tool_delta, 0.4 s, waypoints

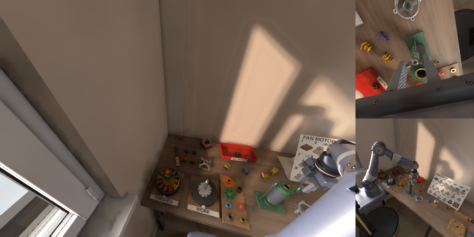R 552 541 248, 0 100 0, -30 0 -95, 33. Base. Camera 764, 0 59 81, 100 0 0

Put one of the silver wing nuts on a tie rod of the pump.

R499500506500500500467 B500500500
